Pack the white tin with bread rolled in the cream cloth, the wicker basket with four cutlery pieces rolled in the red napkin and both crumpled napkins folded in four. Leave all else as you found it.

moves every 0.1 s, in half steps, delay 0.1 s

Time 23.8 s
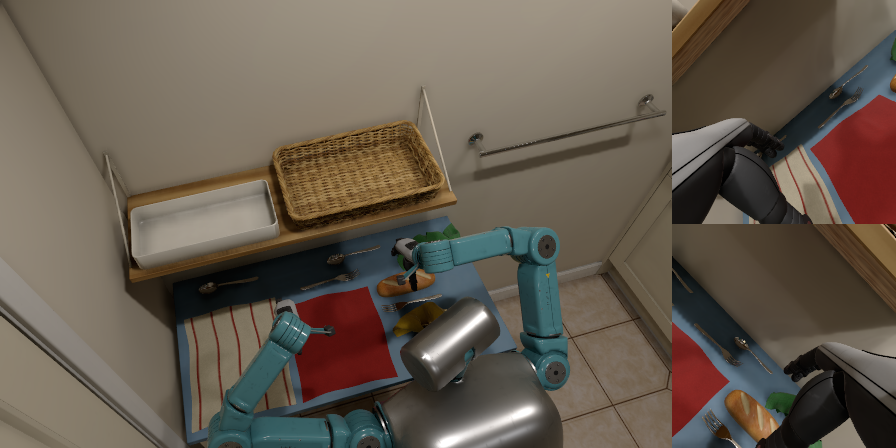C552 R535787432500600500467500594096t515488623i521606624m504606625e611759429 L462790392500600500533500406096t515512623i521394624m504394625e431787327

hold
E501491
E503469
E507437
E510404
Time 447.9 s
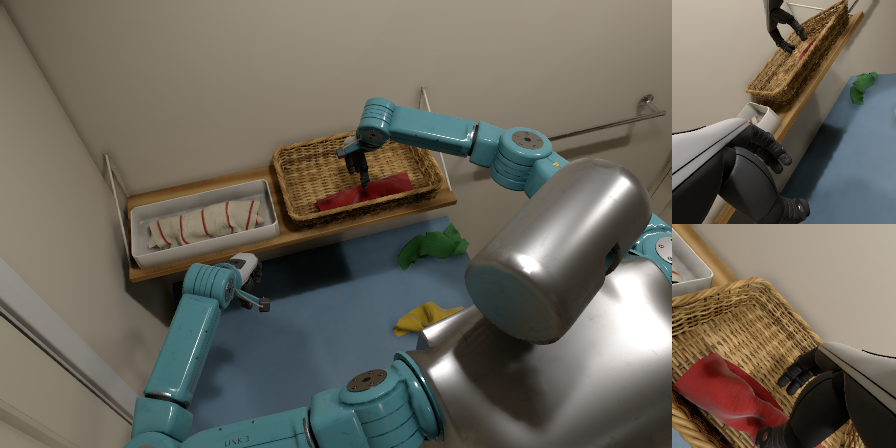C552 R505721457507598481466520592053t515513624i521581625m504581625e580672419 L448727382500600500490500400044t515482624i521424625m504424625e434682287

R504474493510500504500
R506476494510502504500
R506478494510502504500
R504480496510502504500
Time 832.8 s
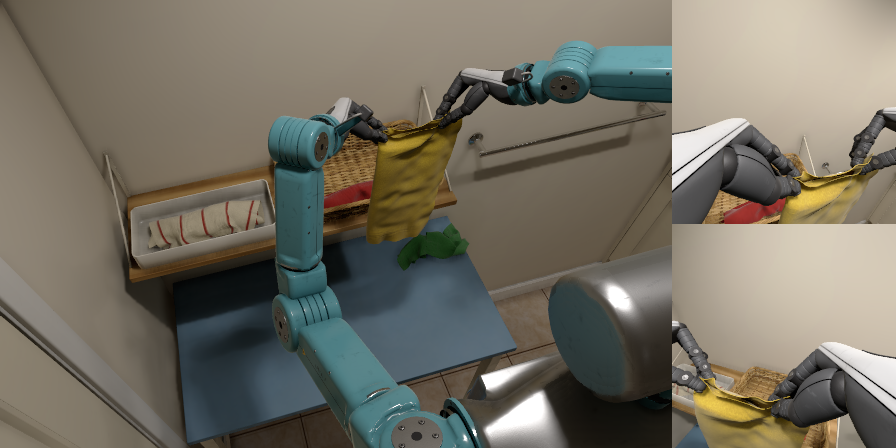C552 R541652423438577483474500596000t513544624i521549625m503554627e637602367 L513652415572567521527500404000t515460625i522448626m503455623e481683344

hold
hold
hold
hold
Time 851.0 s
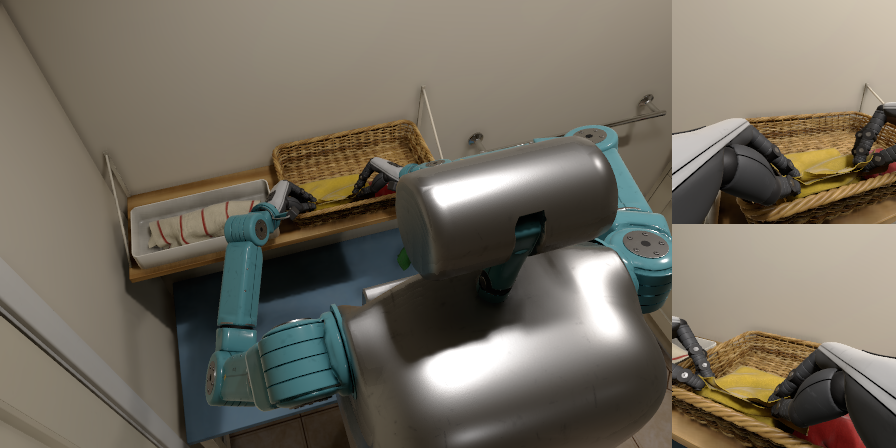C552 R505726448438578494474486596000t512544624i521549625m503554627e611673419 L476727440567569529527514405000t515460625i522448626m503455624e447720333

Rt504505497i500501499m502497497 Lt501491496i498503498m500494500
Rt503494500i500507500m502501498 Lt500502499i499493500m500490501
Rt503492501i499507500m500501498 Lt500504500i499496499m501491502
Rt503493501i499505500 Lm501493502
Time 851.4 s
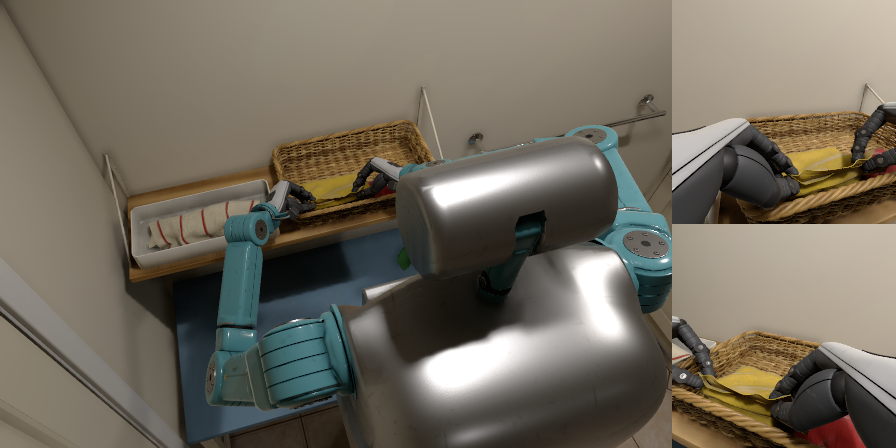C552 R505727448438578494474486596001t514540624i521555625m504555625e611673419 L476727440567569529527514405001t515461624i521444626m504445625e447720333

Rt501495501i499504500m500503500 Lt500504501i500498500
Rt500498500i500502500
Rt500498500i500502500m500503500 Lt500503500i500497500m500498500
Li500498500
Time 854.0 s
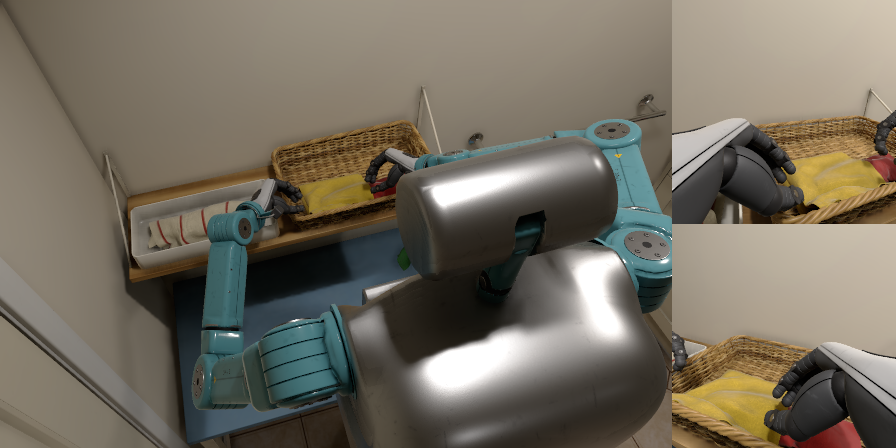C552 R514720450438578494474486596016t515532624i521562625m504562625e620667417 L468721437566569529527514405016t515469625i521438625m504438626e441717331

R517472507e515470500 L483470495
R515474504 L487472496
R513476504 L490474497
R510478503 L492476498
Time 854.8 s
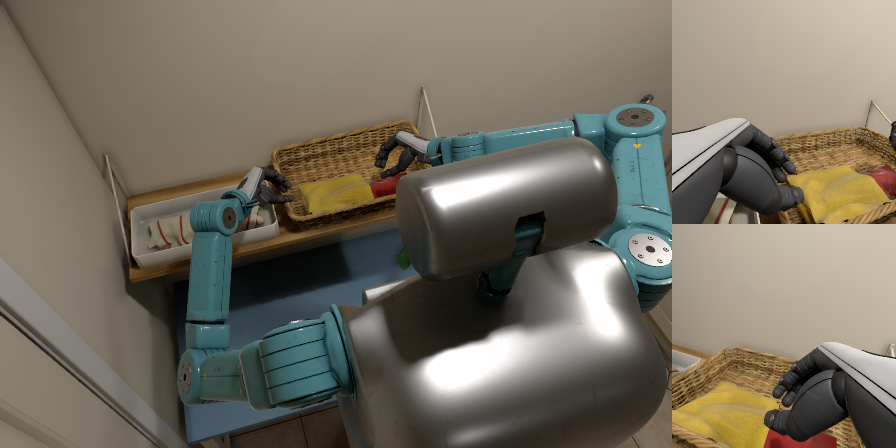C552 R519710452438578494474486596016t515532624i521562625m504562625e625659417 L464710435567569529527514405016t515468625i521438625m504438626e437713333

R504482501 L496484499
R504482501 L498484499
R504486501 L498486499
R502492501 L498492499
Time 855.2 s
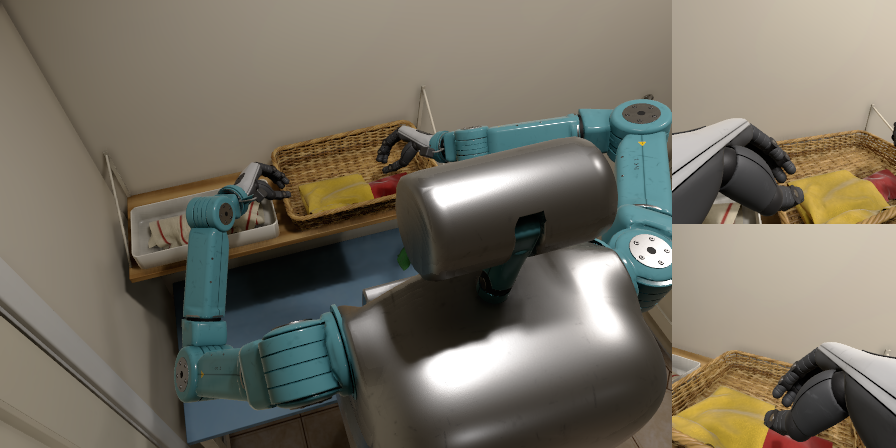C552 R520707452438578494474486596016t515532624i521562625m504562625e626657416 L463707435566569529527514405016t515468625i521438625m504438626e435712334

hold
hold
R491502510499500498500t500498500i500501500m500501500 L506502514495500503500
R482504520496500493500t500497500i500503500m500503500 L511504528492500508500t500502500i500498500m500499500
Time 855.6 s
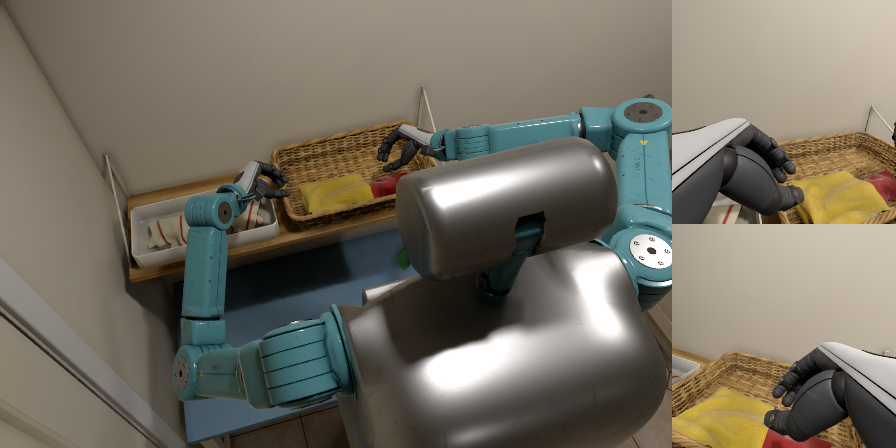C552 R520707453438578494474487596016t515531624i521562625m504563625e625656417 L464707436566570528527513405016t515468625i521438625m504438626e435712335

R476508527494500490500e457472513 L512506539491500510500t500503500i500497500m500497500
R475508528494500490500t500497500i500503500e455476512 L512508539489500509500t500501500i500499500m500499500
R476510527494502490500m500502500e456478510 L512508539489498511500t500503500i500497500m500497500
R477510525494502490500t500497500i500503500m500503500e452478509 L514508539489498511500t501501500i500499500m500499500
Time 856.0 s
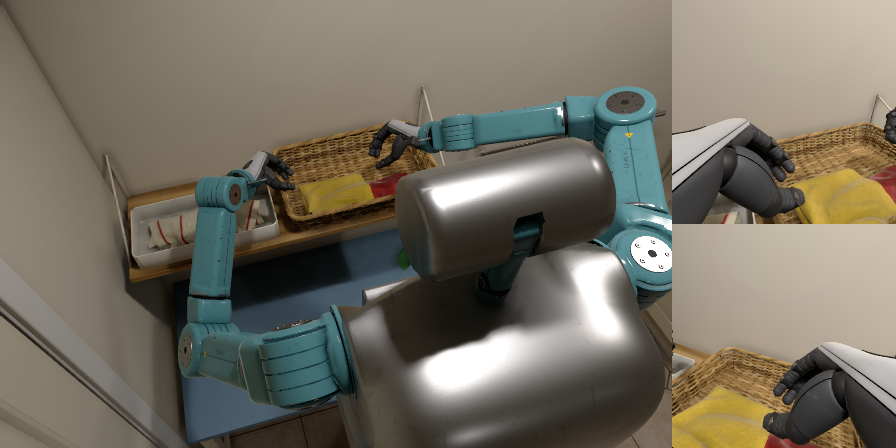C552 R515709458444582490473493596023t515528624i521566625m504566625e616651419 L466708444561576523526508404020t515471625i521435625m504435626e437708345

R474512526496500491500e448482508 L514512539489500511500t501503500i500497500m500497500
R474516528496500491500t500498500 L513514541489500511500t500501500i500499500m500499500
R474516528494500490500 L512516539489498511500t500503500i500498500m500497500
R475518524494500490500 L513518537490498512500
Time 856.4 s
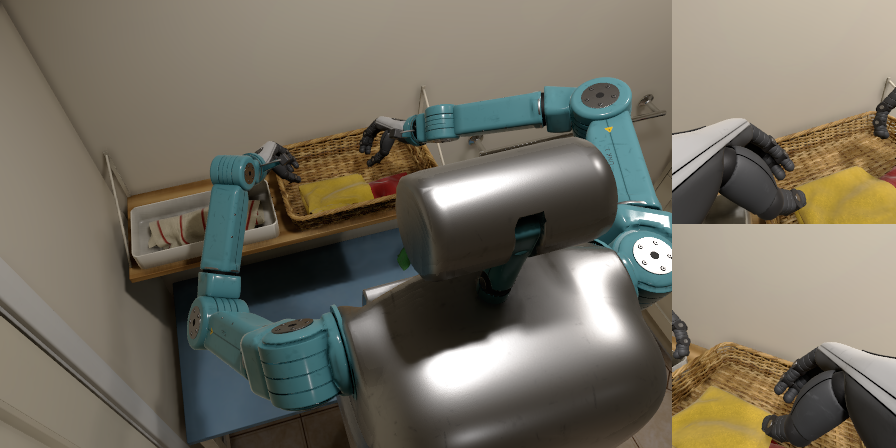C552 R509712464450585487473499596027t515526624i521568625m504568625e605648421 L469712452554583516526502403025t515473625i521433625m504433626e441704355

R476520520496500491500 L512520532490500512500
R479522517498502491500 L511522528491500510500i500499500
R481526516498502491500 L511524526492500508500
R481526516498500493500 L510526525493500509500
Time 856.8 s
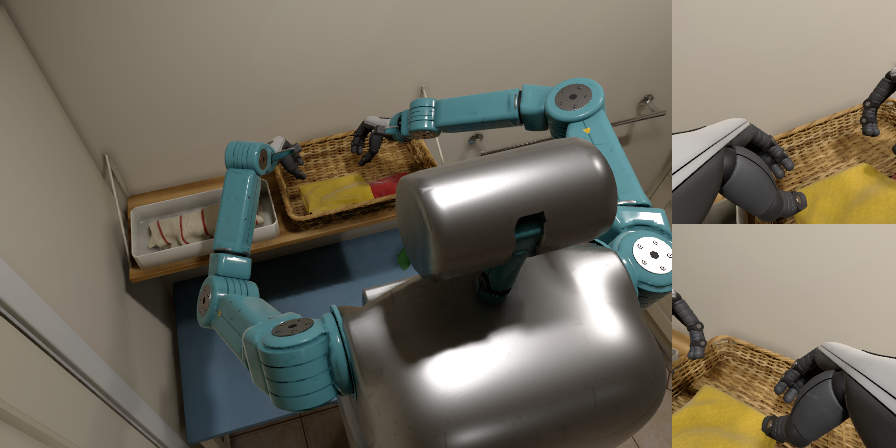C552 R505717468455588485474503596028t515525624i521568625m504568625e595650421 L471717458548587510526497404028t515475625i521432625m504431626e445701362

R482528514498500493500 L508526523494500507500
R484528512498500493500 L507526519496500507500
R487526511498500493500 L506526514496500505500
R488526507499500496500 L505526512496500505500
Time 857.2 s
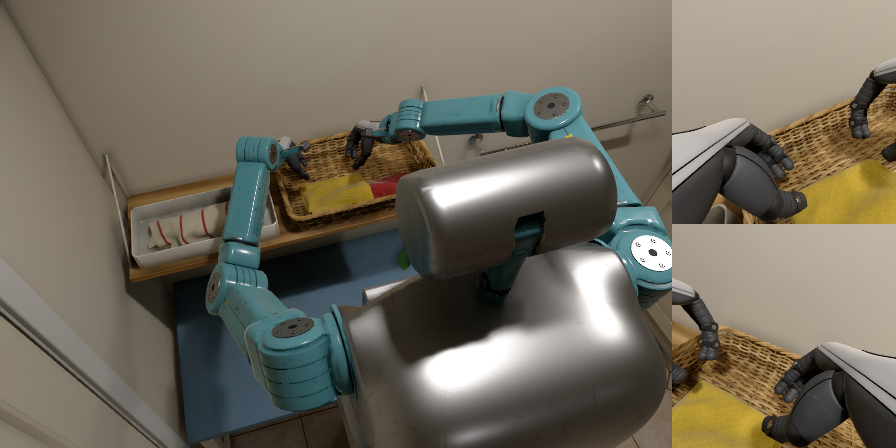C552 R502722470460590483473506596028t515525624i521568625m504568625e588654421 L472722462544590507526494404028t515475625i521432625m504431626e448699366

R490524506 L505526512497500503500
R493524504501500498500e480510497 L504524509497500503500
R493522502499500496500 L503522505
R494520500 L501520502499500502500
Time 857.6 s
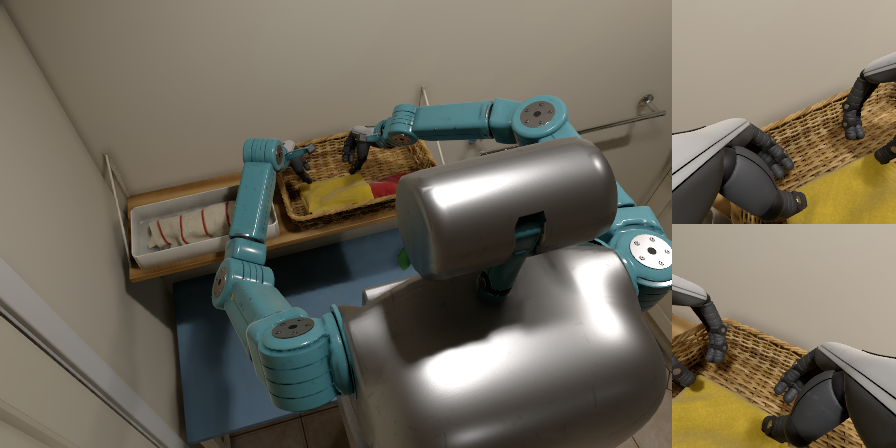C552 R500727471462591483473507596028t515525624i521568625m504568625e584657420 L473727464542591505526493404028t515475625i521432625m504431626e451699368

R496514501 L500514500
R499504502
hold
L500500500
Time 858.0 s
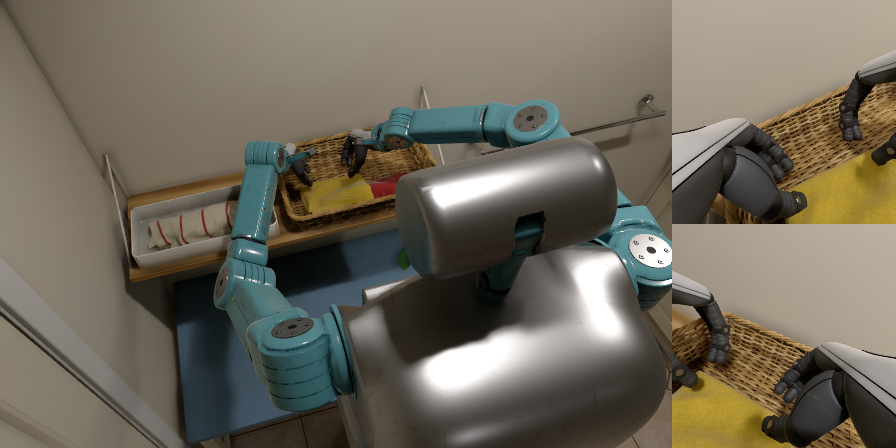C552 R500729471462591483474507596028t515525624i521568625m504568625e583659420 L473729464541591504526493404028t515475625i521432625m504431626e451699368

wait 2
R500502500 L500502500
R500506500 L499506502
R499510502 L499510502
R499512502 L499512502
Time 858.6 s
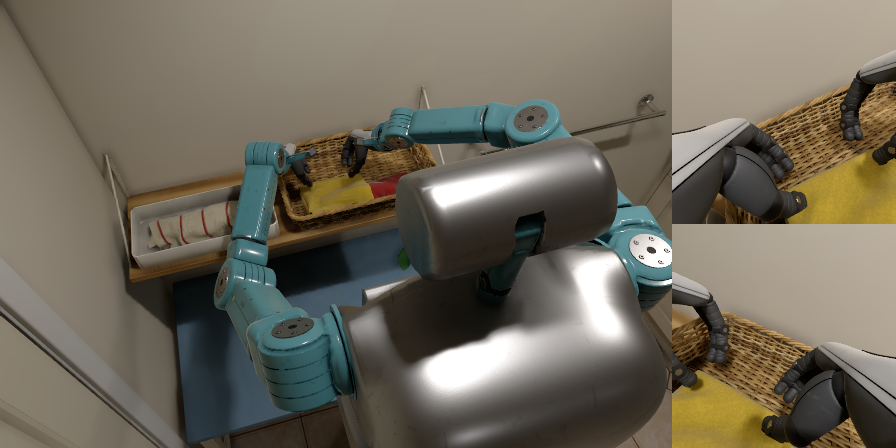C552 R500730471462591483474507596028t515525624i521568625m504568625e582659420 L473730464541591504526493404028t515475625i521432625m504431626e451699368

R499512502 L499512502
R498512501 L499512502
R498510501 L499512502
R500512500 L499512502
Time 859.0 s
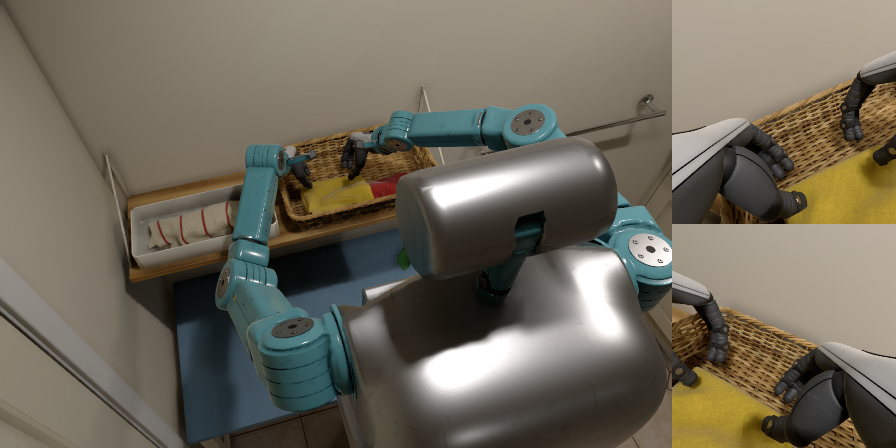C552 R499733471462591483474507596028t515525624i521568625m504568625e582662419 L473732465541591504526493404028t515475625i521432625m504431626e452700368

R500512500 L499512502
R499512502 L499512502
R498510501 L500512500
R499510502 L498512499
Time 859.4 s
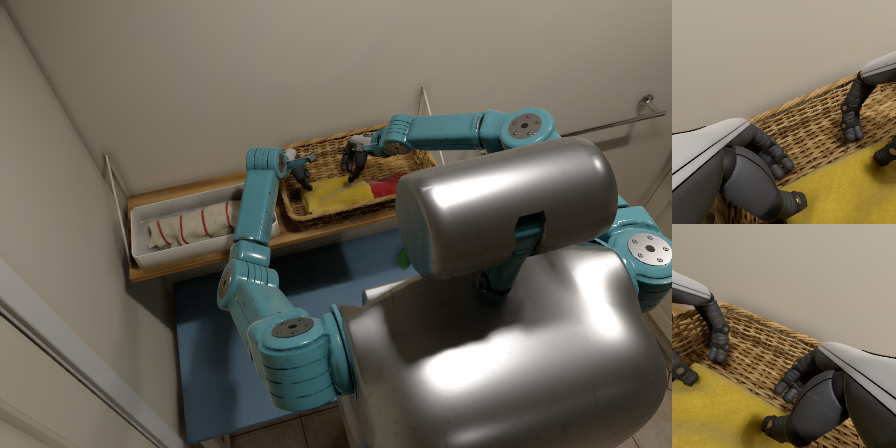C552 R499735472462591483473507596028t515525624i521568625m504568625e581663419 L473735465541591504526493404028t515475625i521432625m504431626e452700367

R499512502 L498512501
R500512500 L499510502
R500512500 L499510502499498502500
hold
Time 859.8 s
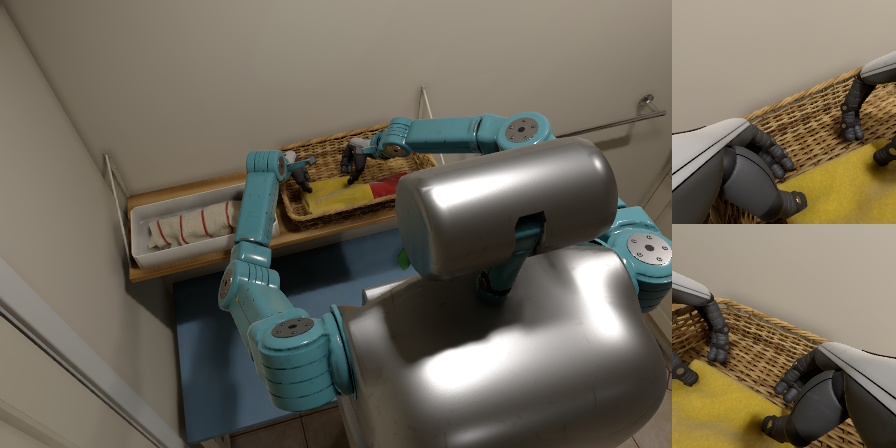C552 R499737472462591483473507596027t515525624i521568625m504568625e580665419 L473737465541591505526493404028t515475625i521432625m504432625e453700368

R500500500500500500500 L500500500500500500500
Rm500502501
Rm500502501
hold
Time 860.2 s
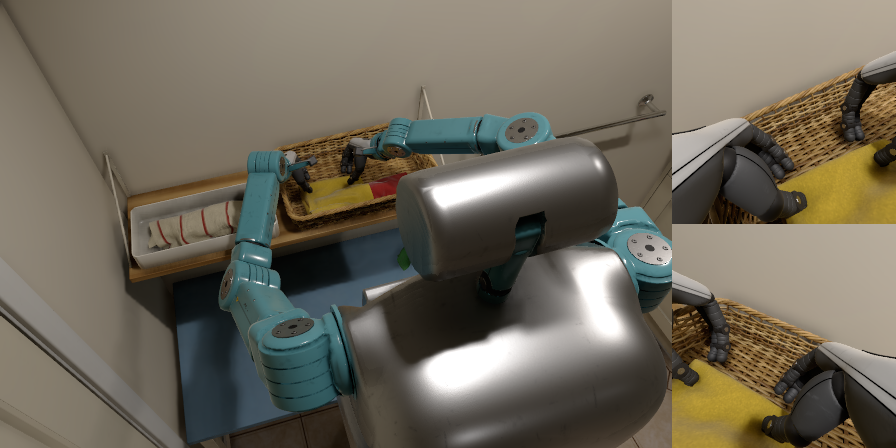C552 R499737472462591483473507596027t515525624i521568625m504567624e580665419 L473737465541591505527493404028t515475625i521432625m504432625e453701367

Rm500502502 Lm500498500
hold
R499502502
R500502500502500499500 L499502502502500501500
R500504500504500499500m500503501 L499502502503500503500
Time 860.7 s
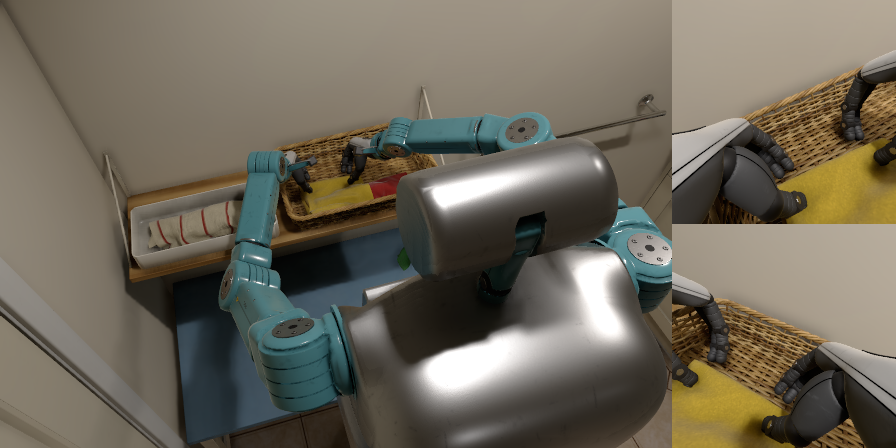C552 R499737472462591484474506596027t515525624i521568625m504567626e580665419 L473737465541591506527494404028t515475625i521432625m504431625e453701367

R500504500507500498500 L500502500505500505500
R500504500509500496500 L502502501506500508500m500499501
R498504499511500497500m499504501e502502501 L502502501508500508500
R498504499511500497500 L502502501508500508500
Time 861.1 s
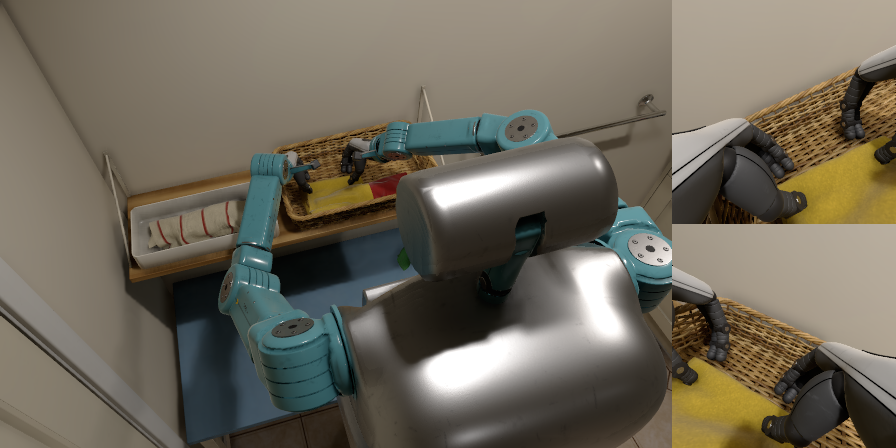C552 R499737472464593490474500596028t515525624i521568625m504568625e580664419 L473737465536593510527500404028t515475625i521432625m504431625e452702366

R500504500509500498500 L501502498506500508500
R500504500509500498500e508512500 L500502500507500506500m499500501
R500504500
Lm500501500
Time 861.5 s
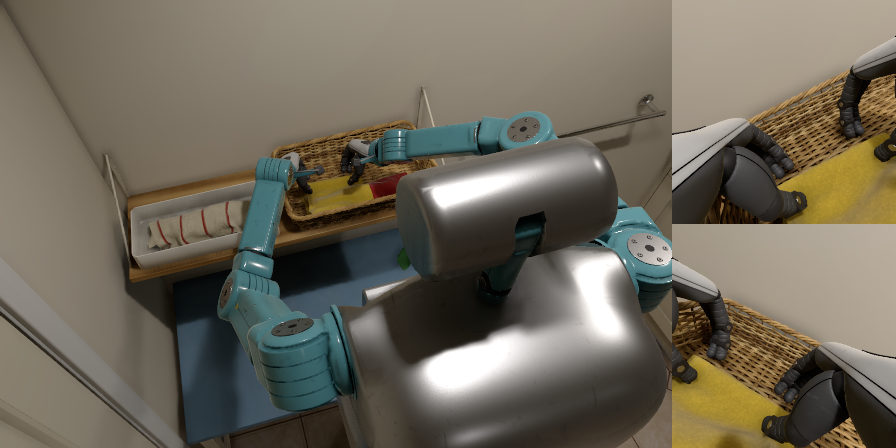C552 R499737472465594496474495596028t515525624i521568625m504569626e582665419 L473737465532594514527505404028t515475625i521432625m504431626e452704364

Rm500502500
hold
L500502500t500500499m500500499
hold
Rm500501501
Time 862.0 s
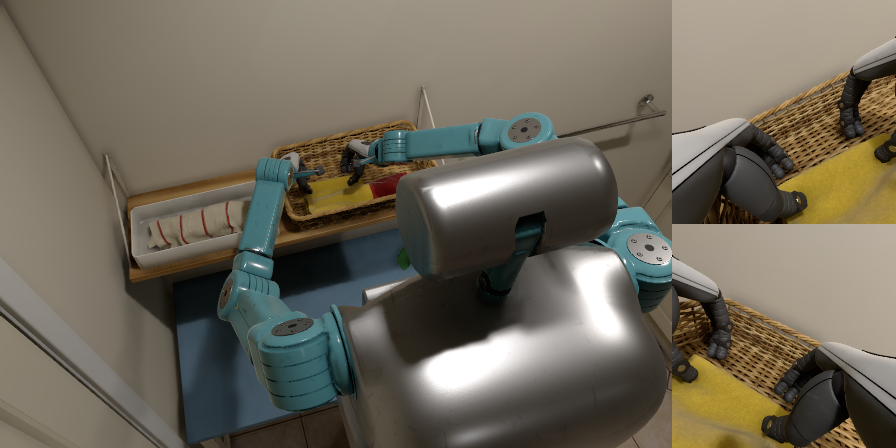C552 R499737472465594496474495596029t515525624i521568625m504570625e582665419 L473737465532594514527505404028t515475624i521432625m504432625e452704364

L499502502
Rm500500501 L501504502
L502504501499500502500
Rt501499500 L502504501
Rt500504500i500497500m500496500 Lt500497501i500504500m500503501
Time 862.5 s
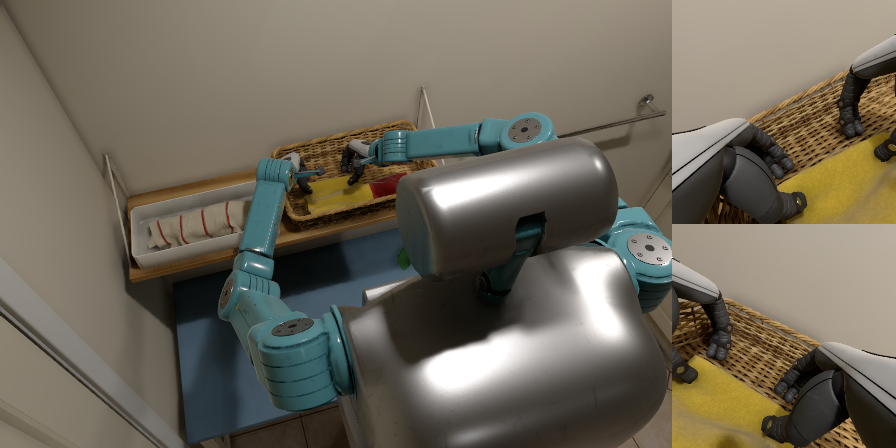C552 R499737472465594496474495596028t515525624i521568625m504569626e582665419 L473738465531594514527505404028t515475624i521432625m504432625e452704364

Ri500496500m500495500 Lt500496501i500505500m500504501
Rt500502500i500499500m500498499 L501506498t500496500
R499502498t501510498i500495499m500496499 L501506498t500494498i500504499m500502499
Rt501518495i500489497m500493498 Lt499498500i500501500m500502500
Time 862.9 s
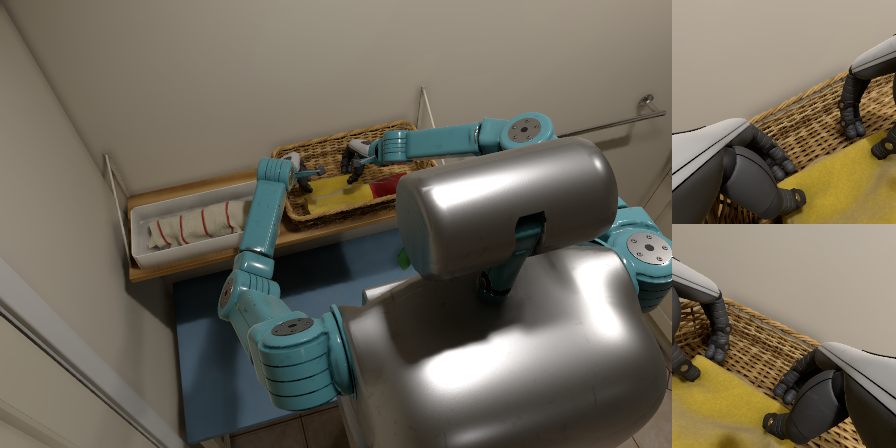C552 R499737472465594496474495596020t515530624i521565625m504566625e582665419 L473737466531594514527506404019t516470624i521437625m504435625e452704364

R500502500t502519494i499488497m500493498 Lt499501500i500499500m500501500
R500502500t501509497i500494498 Lt500499500i500501500
Rt499496502i500502501m500500501 Lt500501500i500499500
R498502499t499491503i500504501
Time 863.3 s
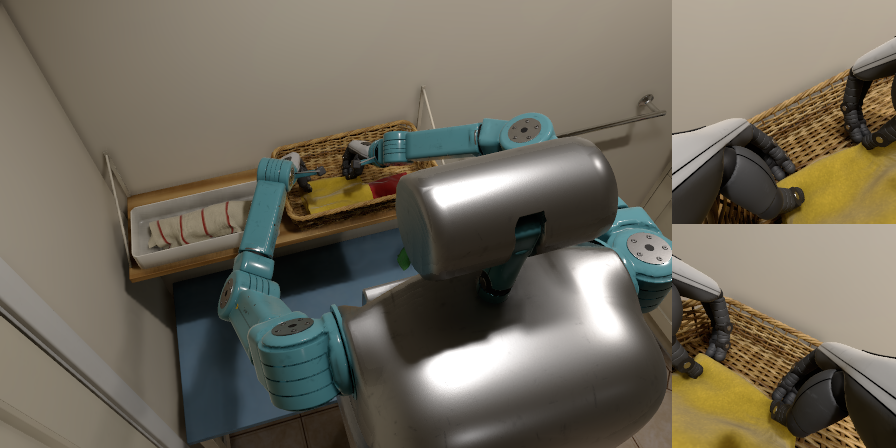C552 R499738472465594495474495596000t516543621i521557623m504559623e582665419 L473737466531594514527506404018t515469624i521437625m504435625e452704364

Rt499492503 Lm500501500
Ri500502501
Rt500493502i500504502m500506502
R498504499t500494501i500503501m500507502
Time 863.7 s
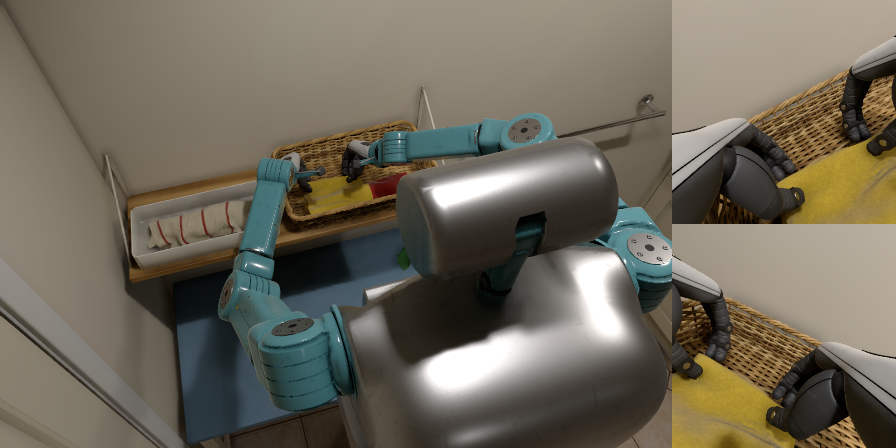C552 R499738472465594496474495596011t515534624i521562625m504559624e582665419 L473737466531594514527506404019t515470624i521436625m504435625e452704364

R500500500m500507502 L500500500500500500500
Rt500496500m500506502 Lm500502501
Rm500505502
R499502502t500499500
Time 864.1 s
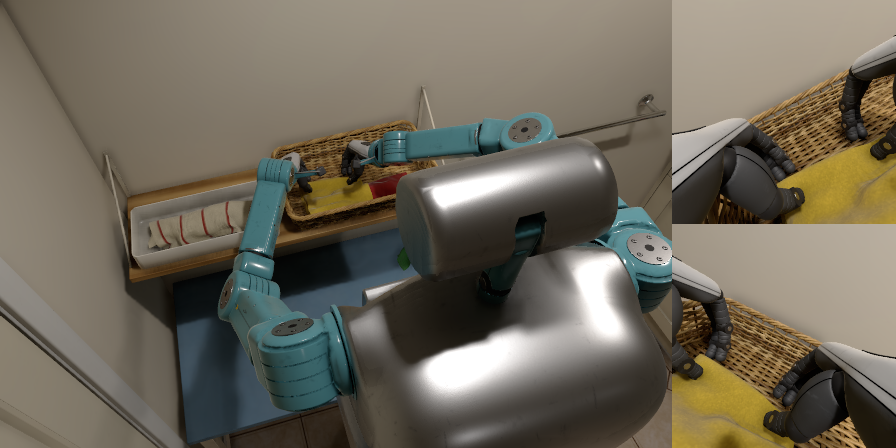C552 R499737472465594495474495596020t515529624i521563625m504564625e582665419 L473737465531594514527506404019t515470624i521436625m504437626e452704364

hold
Rt500501500m500501501 Lt500499500i500501500
Rt500505499i500497499m500499500 L500504500m500500499
R500504500t501510497i500494498m500497499 Lm500502499
R501504498t501515495i500491497m500495498 Lt500494499i500504499m500504499
Rt501515495i500491497m500495498 L501502498t501489497i500507498m500505499
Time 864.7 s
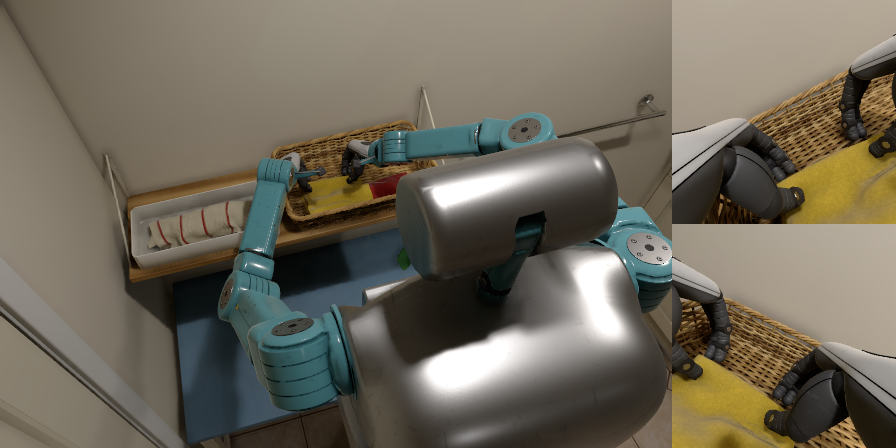C552 R499737472465594496474495596010t516536622i521559624m504563624e582665419 L473737466531594514527506404017t515469624i521437625m504438625e452704364

R501502498t501508497i500495498 Lt501486496i499508498m500505499
Rt500499501i500500501m500500501 L500502500t501492497
R500502500t499494502i500502501m500502501 L500504500t500499500i500501500
Rt499494502i500502501 Lt499503501i500499500m500501500
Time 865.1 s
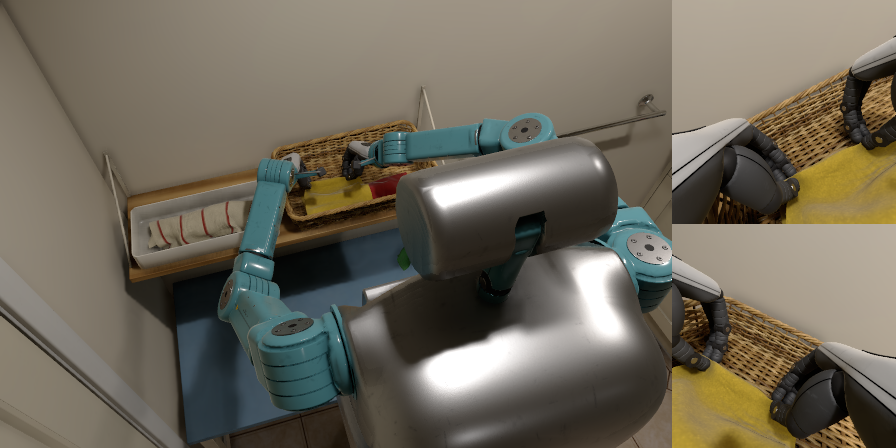C552 R499738472465594495474495596000t516542621i521556623m504559623e582665419 L473738465531594514527506404001t517459621i520443624m504442624e452704364

R498504499t499496502i500501501m500501501 Lt499504502
Lt499504502i500498501m500500501
Rt500499501m500502502 Lt499503501
Rt500496502i500503501
Rt500496501m499503503 Lt500502500m500499500
R499500502t500496501 L499500502t500503501i501499501m500498501
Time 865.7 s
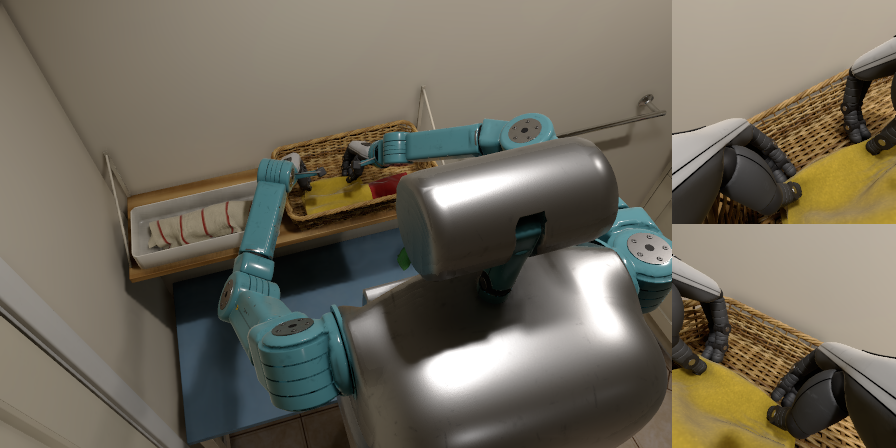C552 R499738472465594496474495596008t515536624i521559625m504559624e582666419 L473738465531594514527506404007t515464623i521441625m504442625e452704364

Lm500497501
Rm500504502 Li500499500
Lm500497501
R500504500m500505503
Rt500501500i500499500m500504503 L500502500t500499500i500501500
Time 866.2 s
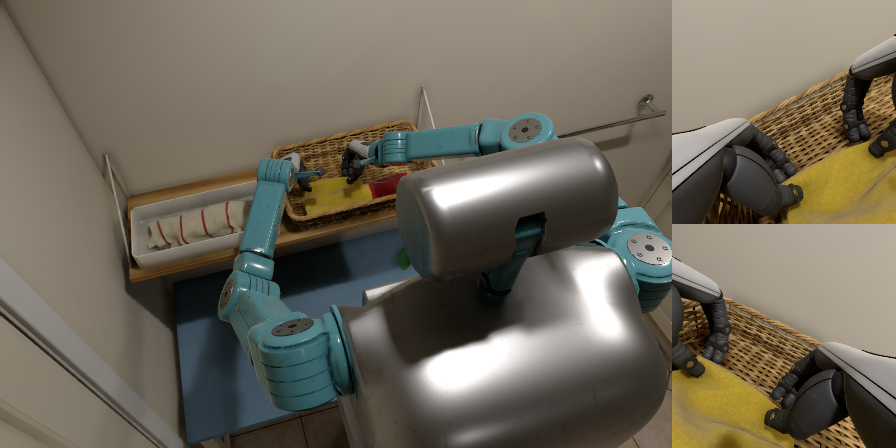C552 R499737472465594496474495596012t515533625i521560626m504559625e582665419 L473737465531594514527506404012t515467624i521440625m504440625e452704364

hold
R500504500t500503499i500498499m500501500 L500504500t500498500m499500500
R501504498t500502500i500499500 Lt500494498i500503499m500502499
L500504500t501492498i500504499m500503500
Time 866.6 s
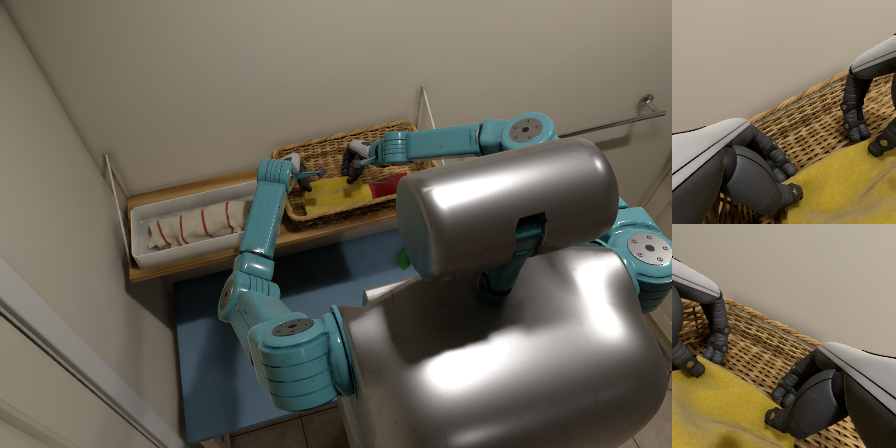C552 R499737471465594496474495596009t515535624i521559625m504559625e582665419 L473737465531594514527506404008t515464624i521441625m504440625e452704364

Rm500500501 L501504498i500504499m500503500
Lt500495499i500503499
Lt500496499i500503499m500502499
Rt500501500i500499500m500498500 L500506500t500495498i500504498m500503499
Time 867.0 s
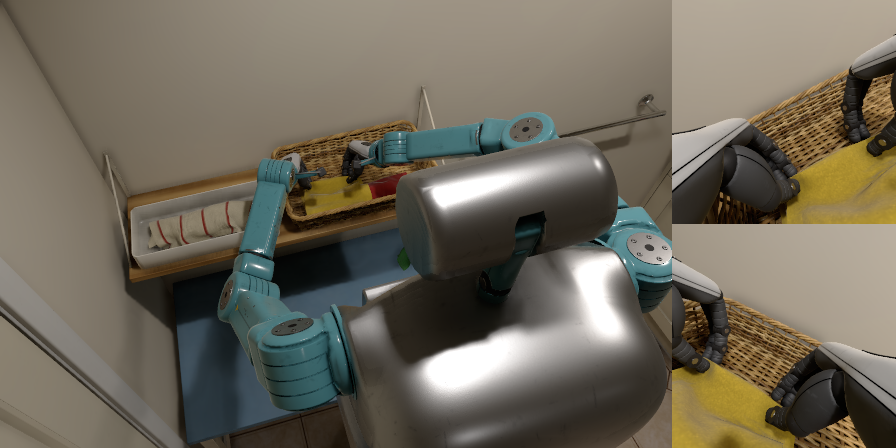C552 R499737471465594496474495596009t515535625i521559626m504559626e582665419 L473737465531594514527506404001t516459623i521444625m504442625e452705363

Li500504499
R499504498i500499500 L501504498t500496499m500502500
Rm500498500
Rt500502500i500498500m500499500 Lt501492497i499506498m500503499
R501504498t500506498i500496498m500498499 L501506498t501490496i499508497m500504498
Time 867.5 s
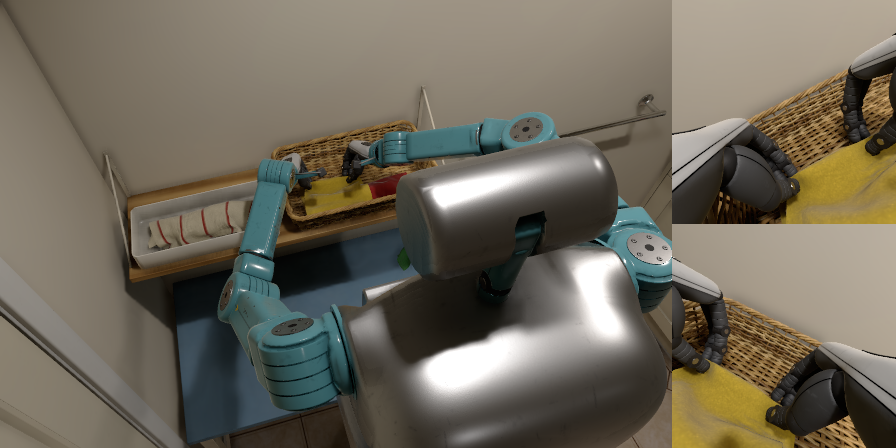C552 R499737471465594496474495596007t515536625i521558626m504557625e582665419 L473737465531594514527506404000t516459623i521444625m504443625e452705363

Rt501510497i500493498m500497499 Lt501491497i499507498
R501504498t500507497i500495498 Lm500503499
Rt501509497i500494498m500497499 Lt501487495i499510496m501504498
Rt501511496i499493497m500496499 Lt501486495
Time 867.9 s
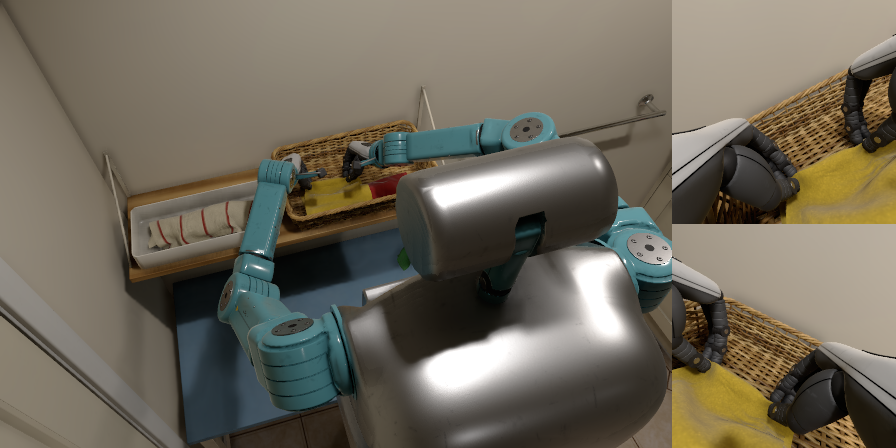C552 R499737471465594496474495596000t516541623i521554624m504556624e583665419 L473737465531594514527506404000t516458623i521444625m504444624e452705363

R501504498t502519492i499488495m500494497 L499504498t502478490i499515493m501507497
Rt504530484i498480490m500490495 Lt504469483i499522489m500511495
R501504498t504533482i498478489m501489495 L501506498
Lt504469482
R501504498 L501504498i499523488m501510495
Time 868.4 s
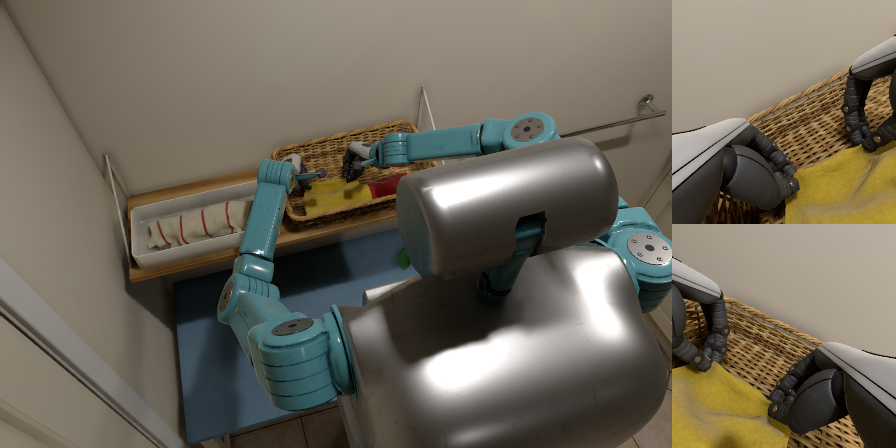C552 R499737470465594495474495596000t516541623i522554625m505554624e583665419 L473738464531594514527506404000t516457623i521444625m504446624e452705363

Rt504532482i497478489m500490495 Lt504469482
Li499524488
Rt504533482m499489495
Ri497477488
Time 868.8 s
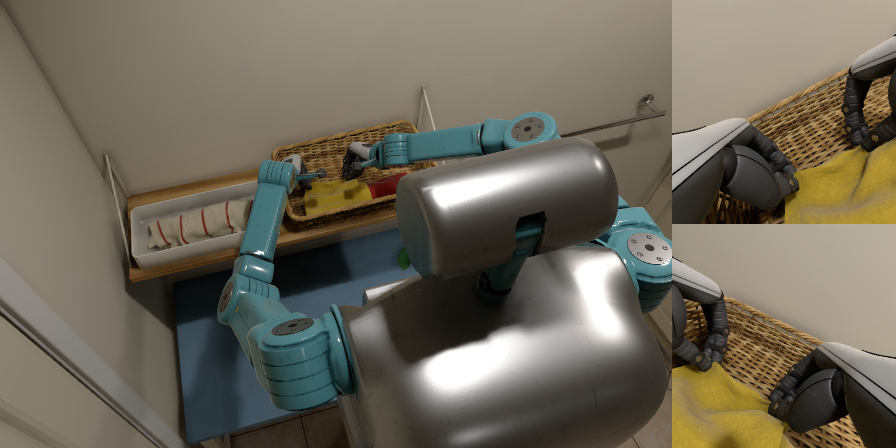C552 R499737470465594495474495596000t516543623i522554625m505553624e583665419 L473738464531594514527506404000t516457623i520444625m504446624e452705363

L501506498
Rt504533481m501490495
hold
hold
R499502502502500499500 L498502501502500501500
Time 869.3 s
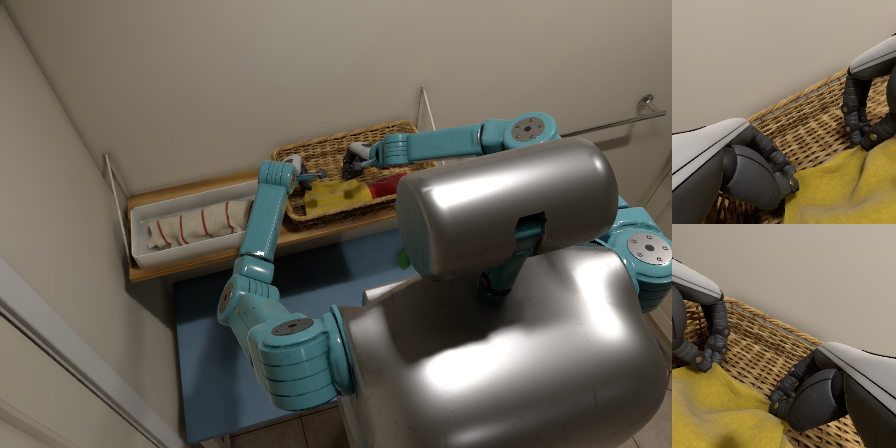C552 R499737470465594495474495596000t516543623i522554625m503552624e583665419 L474738464531594514527506404000t516457623i520444625m504446624e452705363

R499498504504500499500 L498500501
R498496506506500502500 L497496503504500501500
R500494508506500502500 L498494506504500501500t504468482
R499494510506500500500t504529484i498479490m502492496 L498496506506500502500t504469483
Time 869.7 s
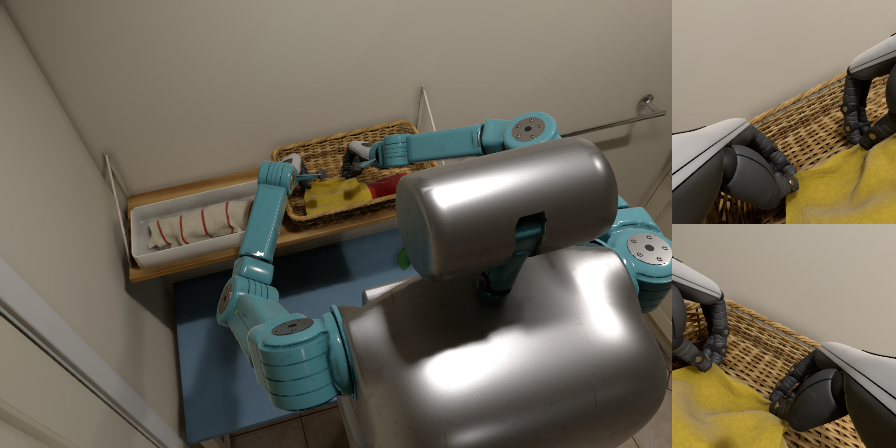C552 R499737471465594499474491596000t516544623i522553625m503551624e583665419 L473737465531594517526509404000t516456622i520444625m504447624e452705362

R499494512506500500500t503523489i498483492m502495497 L498496508506500502500
R499496512508500502500t502516493i499488495m501497498 L496498507506500502500t503472485i499523489
R499500512508500502500 L495498509508500502500t502478489i499520491m500507497
R499500512506500502500t503519492i499486494m500495498 L497498510t501484493i499515494m500505498
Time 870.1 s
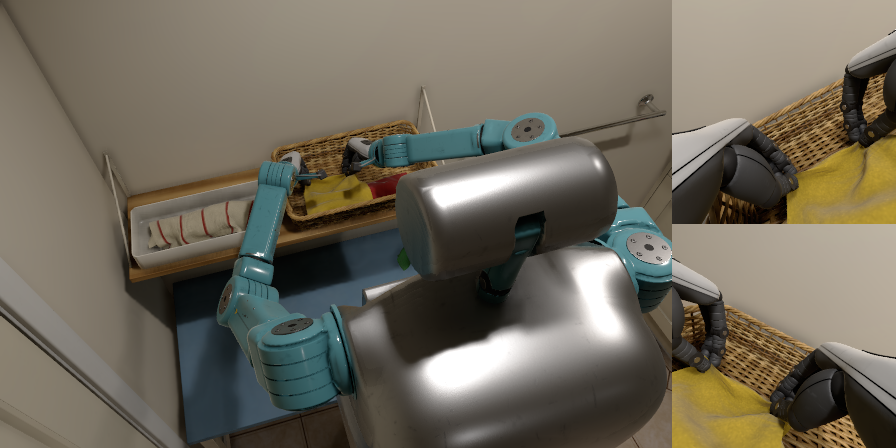C552 R499736474464593504473486595000t515543623i522553625m504552624e583666419 L473736467529593522526514404000t517454622i527446625m504447624e452706362

R497500512506500502500t502519492 L497498510506500502500t500489496i496512496m500503499
R499500512 L495498509506500502500t501486494i494512495m501505498
R499500510504502501500t504523489i499483492m501494497 L494500507t502482492i496516493m501507497
R502498509t505527487i500480491m501492496 L496500505502498501500t503479489i496519491m501508496
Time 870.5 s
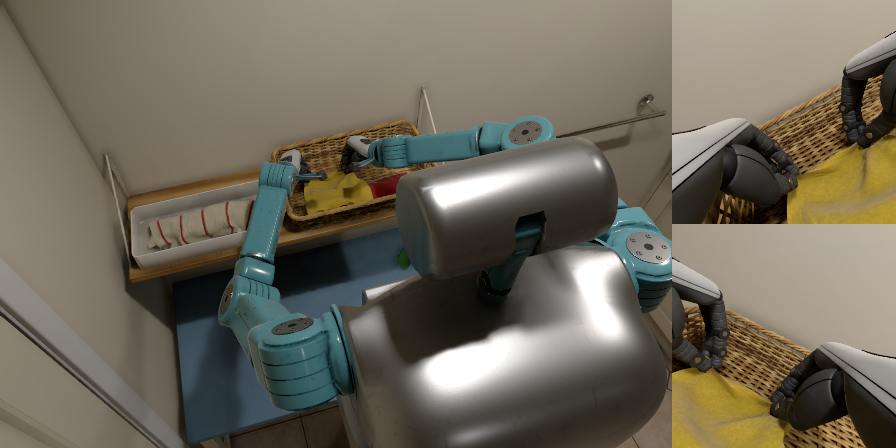C552 R497736476463593507474483595000t513544623i518554625m504552624e582667419 L473736468529593524526517405000t516454622i522444626m504447624e452706362

Rt506530484i500478489m501491495 L498500501t503476487i497522490m501509496
R505500504500500500500t507533481i501475487m501490494 Lt503472484i495523488m501510495
Lt503471483m501511494
Li495523488
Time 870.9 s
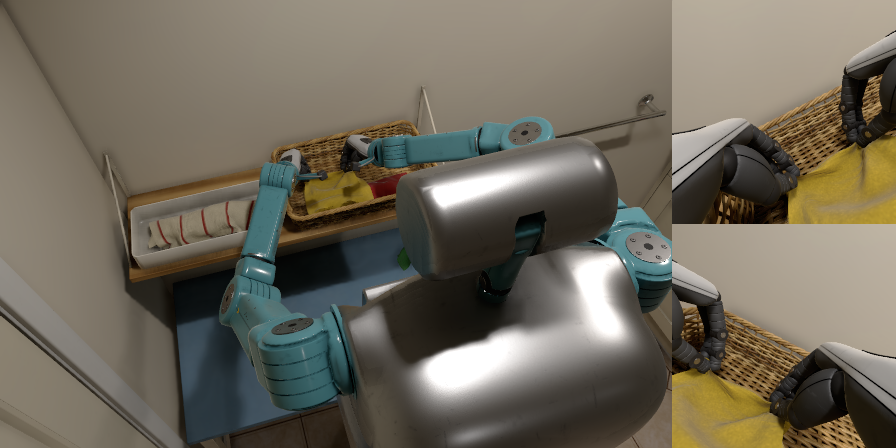C552 R498735476463593507474483595000t515544623i521553625m503551624e582668419 L473736468529592525527517405000t516453622i523446625m505447624e453706362

hold
hold
R503500505t505533481i498475487m502490495 L496498501
R500500508504500501500 L495496505503500503500
R499498510506500502500 L495496509505502504500
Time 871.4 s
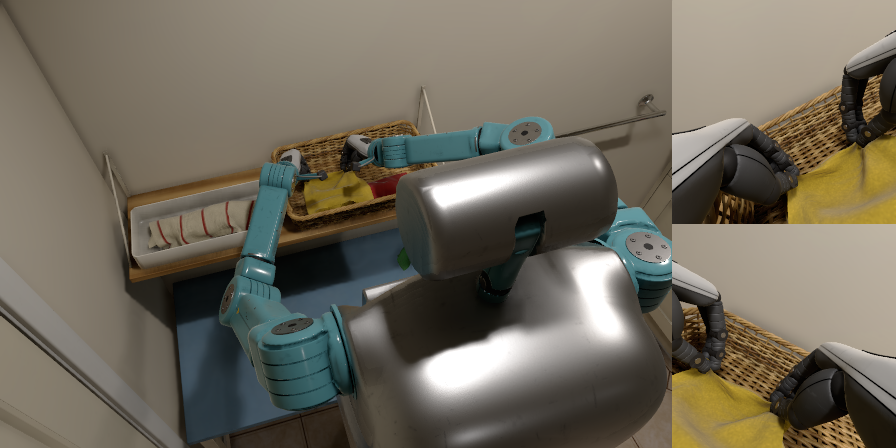C552 R498735477463592507474482595000t515544623i521553625m505551624e582668419 L472736469529592525527517405000t517453622i523445625m506446625e453706362

R501498511506500502500 L495498511506502502500
R501498511506500502500 L495496511506500502500
R501498513506502502500 L495496509506500502500
R499498512506502500500 L495496509508500502500
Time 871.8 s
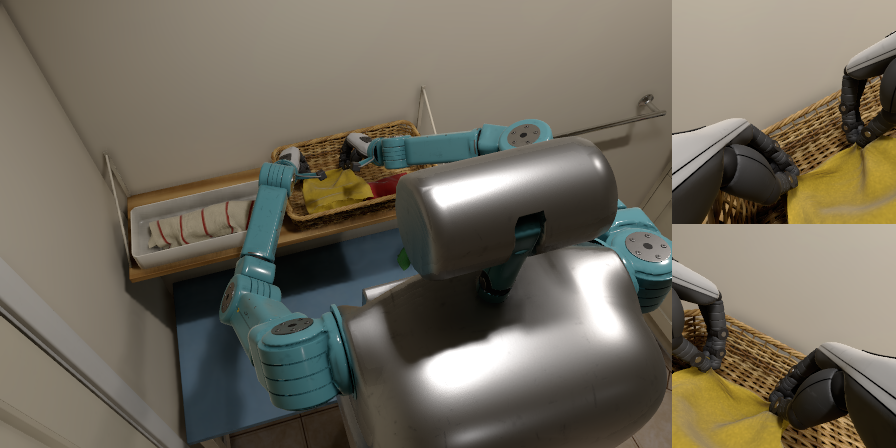C552 R497735479461592511474478594000t516544623i522553625m506551624e582669418 L472735471527592529526522406000t517453622i523446625m506446625e453706363

R499498512508500500500 L495498509508500502500
R499500510508500502500 L495500509506500502500
R501500513508500502500 L495500511505500504500i496524487
R501500513508500502500 L495498511507500504500
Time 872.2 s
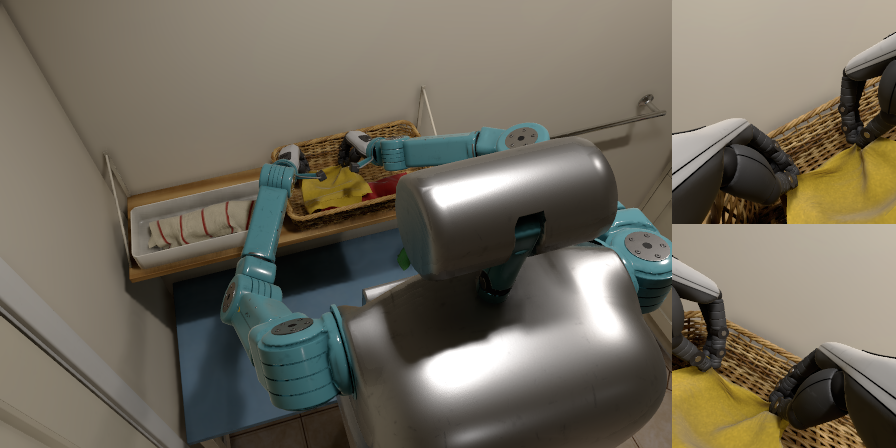C552 R497735481461591515474473593000t516544623i522553625m506551624e581671418 L471735473527591533525526407000t517453622i523445626m506446625e454706363

R499500512508500502500 L495500511508500502500
R499500510508500502500 L493502509508500502500
R501502511508500502500 L493500509508500502500
R501502513508500502500 L495500509508500502500
